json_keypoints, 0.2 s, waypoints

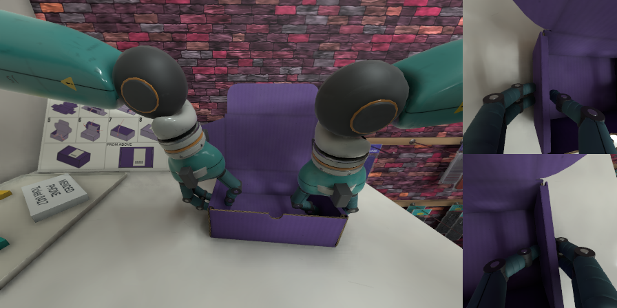R 453 -153 24, 34 -19 -92, -9 -98 17, 2, tips 0 -6 140, 12 14 146, -12 14 146. L 453 52 38, 31 -22 -92, -9 -98 20, 19, tips 0 22 145, 12 -14 145, -12 -14 145. Base. Camera 199 6 250, 92 6 -39, 7 -100 0
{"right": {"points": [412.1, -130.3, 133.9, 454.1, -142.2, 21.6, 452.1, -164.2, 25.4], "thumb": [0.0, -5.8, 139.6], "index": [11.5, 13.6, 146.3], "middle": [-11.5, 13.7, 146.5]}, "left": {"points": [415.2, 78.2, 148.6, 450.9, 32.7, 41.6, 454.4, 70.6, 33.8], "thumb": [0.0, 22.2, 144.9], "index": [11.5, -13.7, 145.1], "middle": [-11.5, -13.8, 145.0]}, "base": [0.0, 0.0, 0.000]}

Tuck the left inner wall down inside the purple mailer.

{"right": {"points": [413.1, -130.1, 132.9, 455.0, -143.2, 20.8, 453.2, -162.8, 24.2], "thumb": [0.0, 3.0, 136.3], "index": [11.5, -5.9, 137.8], "middle": [-11.5, -4.7, 137.7]}, "left": {"points": [416.3, 78.5, 148.5, 452.5, 40.4, 40.0, 454.7, 63.4, 35.2], "thumb": [0.0, 11.3, 141.9], "index": [11.5, -7.7, 144.1], "middle": [-11.5, -8.8, 144.0]}}
